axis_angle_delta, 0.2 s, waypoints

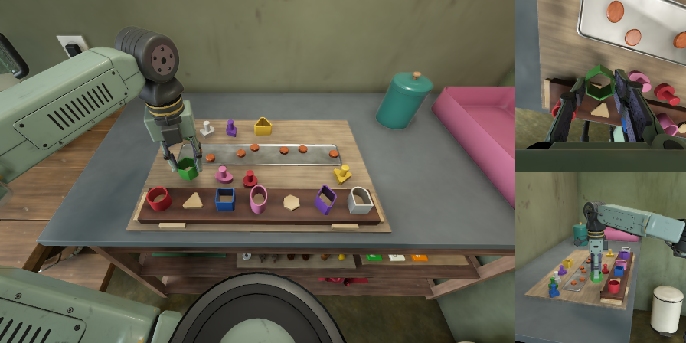R 596 170 901, 0 0 -100, 24 -97 0, 43. Base. Head 0 50. Camera 233 0 1297, 65 0 -76, 0 -100 0

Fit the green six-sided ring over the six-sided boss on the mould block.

position: -1.0 -3.3 2.9; rotation: 0.01 0.01 -1.00 2.1; gripper: 4.0
base: 0.0 0.0 0.0
